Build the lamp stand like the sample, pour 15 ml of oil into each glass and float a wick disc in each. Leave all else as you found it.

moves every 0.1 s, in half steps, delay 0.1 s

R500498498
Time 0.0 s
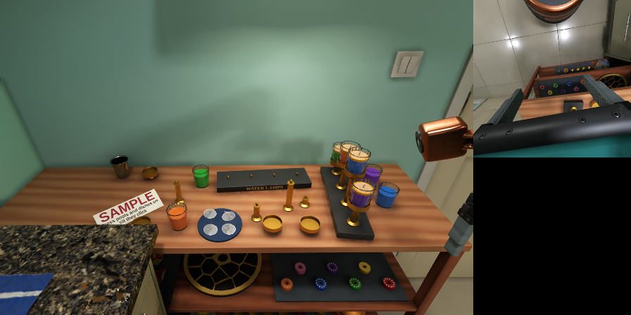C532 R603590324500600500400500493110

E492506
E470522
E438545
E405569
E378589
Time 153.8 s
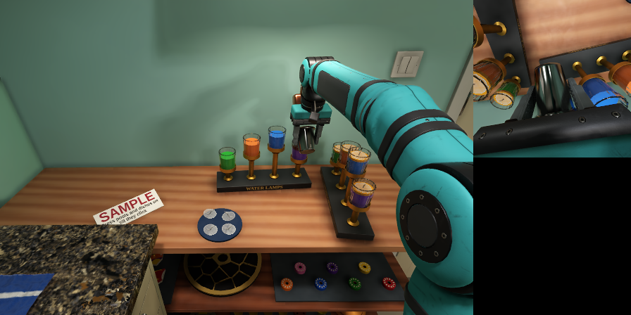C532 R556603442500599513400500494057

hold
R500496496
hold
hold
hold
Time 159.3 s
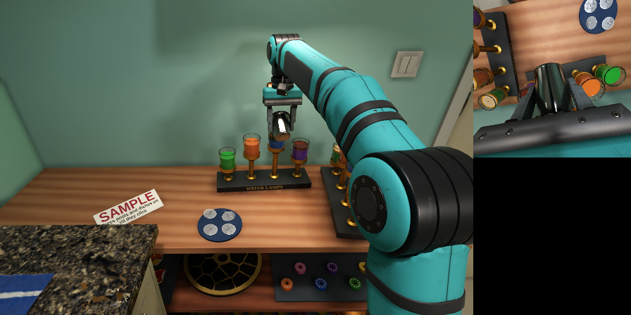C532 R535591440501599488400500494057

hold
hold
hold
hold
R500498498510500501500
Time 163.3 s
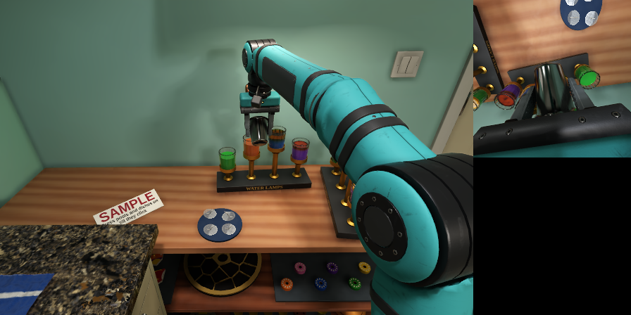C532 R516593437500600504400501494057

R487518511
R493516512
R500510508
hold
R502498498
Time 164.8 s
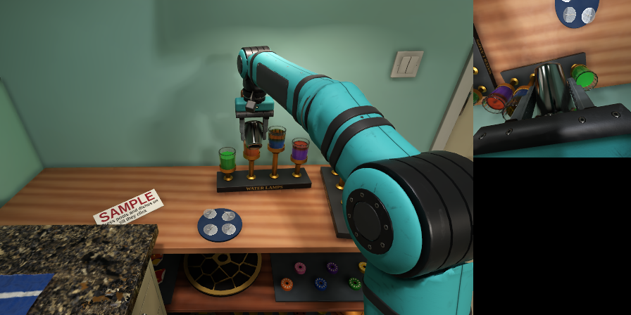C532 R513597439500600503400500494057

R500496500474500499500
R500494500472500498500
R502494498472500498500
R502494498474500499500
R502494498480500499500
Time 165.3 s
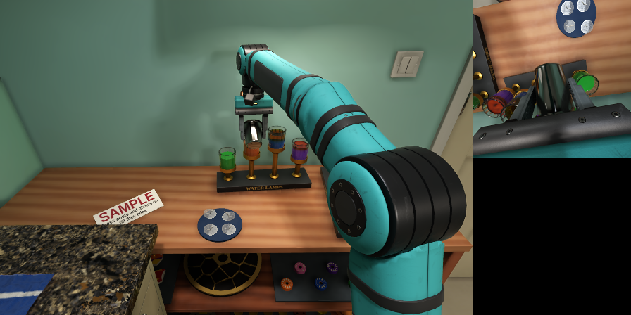C532 R513597439500599489400500494057

hold
hold
hold
hold
hold
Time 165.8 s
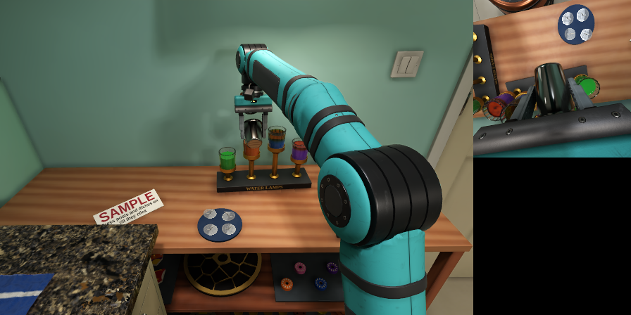C532 R513596439501598478400500494057

hold
hold
hold
hold
hold
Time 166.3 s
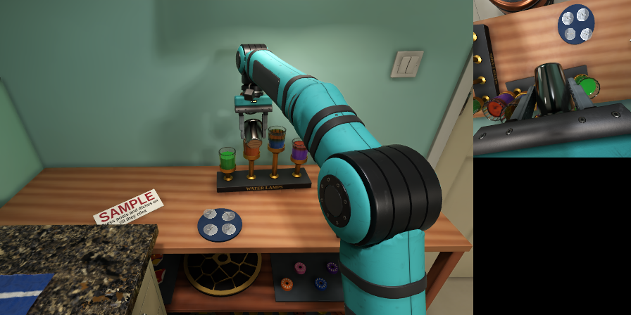C532 R513596439501598478400500494057

hold
hold
hold
hold
hold
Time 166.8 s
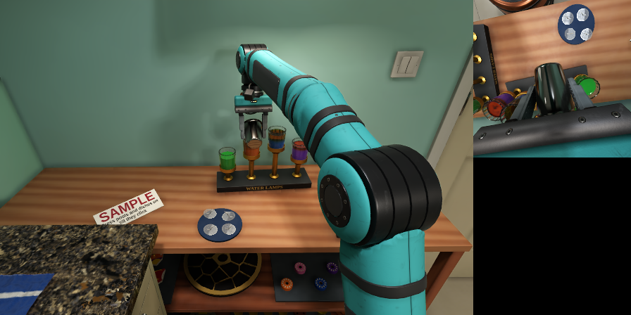C532 R513596439501598478400500494057

hold
R502498498502500500500
R502498498512500501500
R502500496522500501500
R500498496528500502500
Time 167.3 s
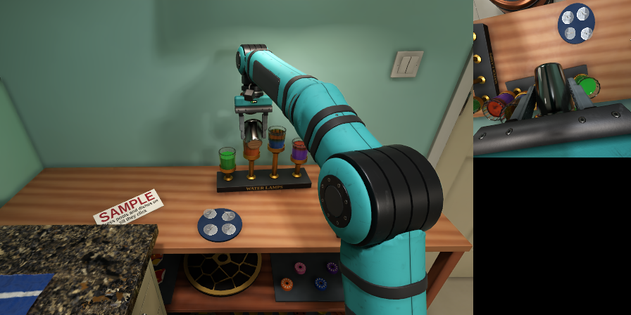C532 R513597439501598480400500494057

R500498496526500501500
R500498498518500501500
hold
hold
hold
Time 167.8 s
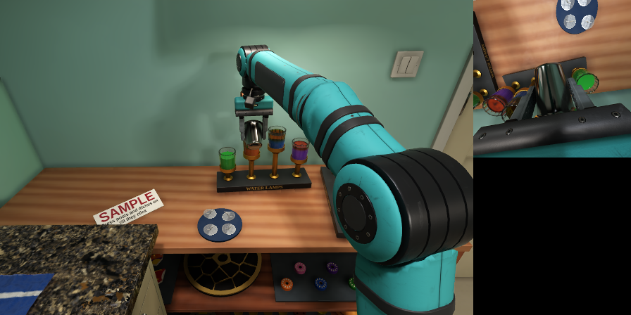C532 R513597439500600495400500494057

hold
hold
R502496498
hold
hold
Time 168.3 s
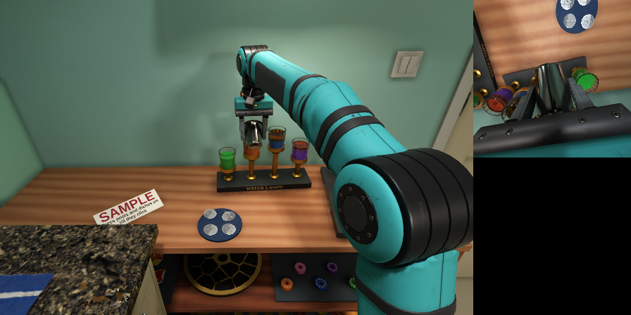C532 R513597439500600495400500494057

R502496498
hold
hold
hold
hold
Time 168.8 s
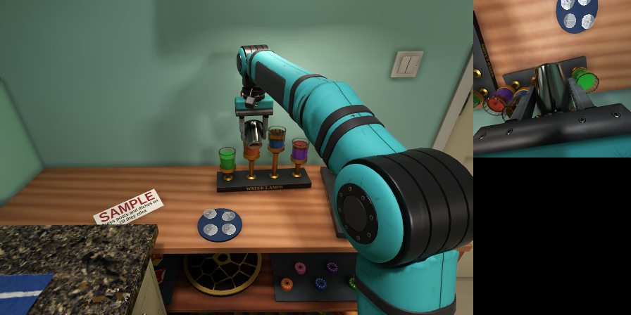C532 R513597439500600495400500494057

hold
hold
hold
hold
hold
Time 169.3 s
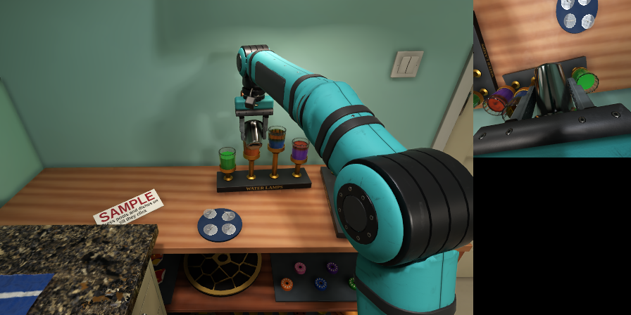C532 R513597439500600495400500494057

hold
R500490494
R499484490
R491484487
R485492487
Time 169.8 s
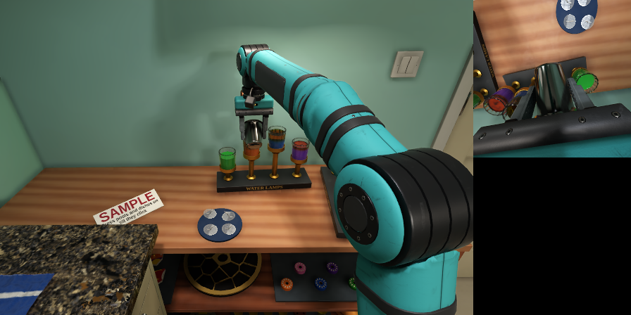C532 R513596439500600495400500494057

R474504491
R466514492
R454522491
R446526491498500500500
R440530491
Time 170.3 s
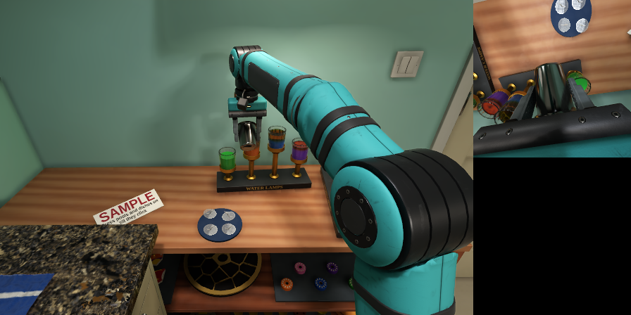C532 R507598437501600495400500494057

R442530491
R450526491
R460522494
R472522502
R479524509
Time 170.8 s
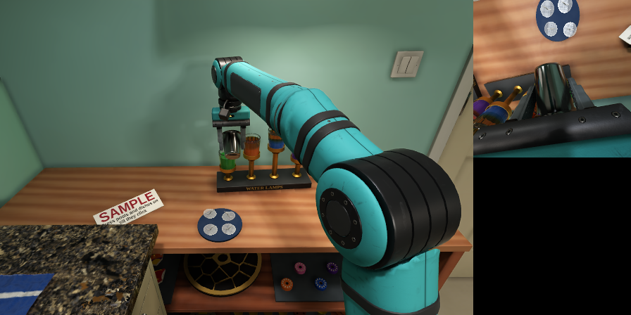C532 R495604435501600494400501494057

R487524513
R495518512
R500510506
hold
hold
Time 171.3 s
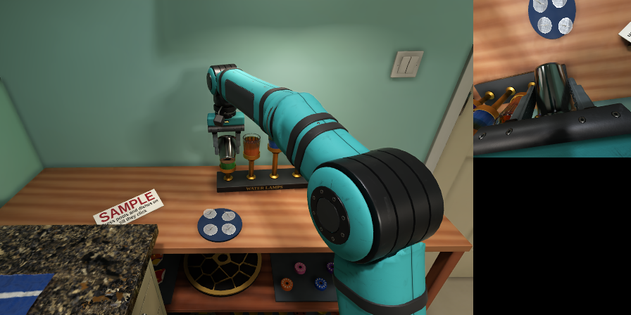C532 R492609438501600494400500494057

hold
hold
hold
hold
hold
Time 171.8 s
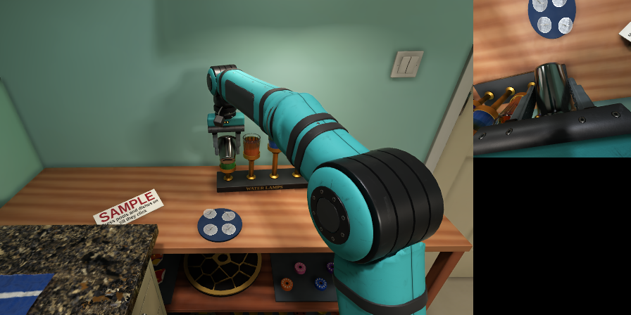C532 R492610438501600494400500494057

R502494498490500499500
R502494498478500499500
R502494500470500498500
R502496502468500498500
R502492500468500498500
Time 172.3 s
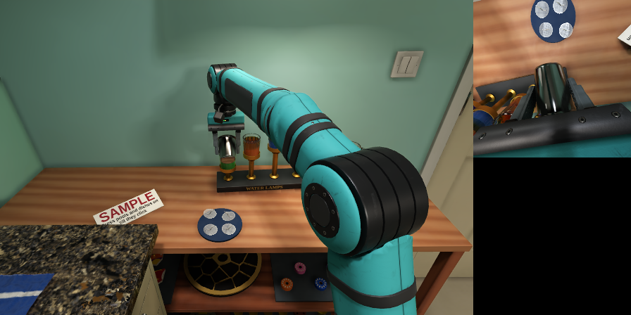C532 R492609438501599485400500495057

R502492500470500498500
R502494498478500501500
hold
hold
R502494498500500500500
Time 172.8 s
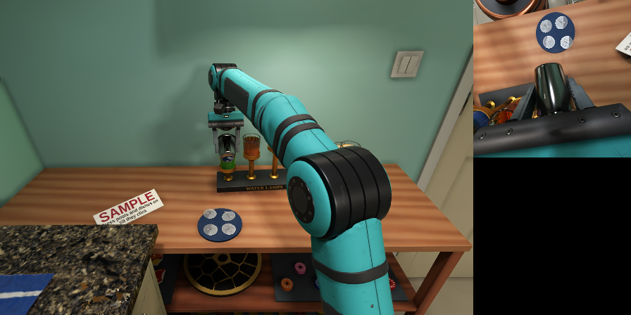C532 R492609438502594467400500494057

hold
hold
hold
hold
hold
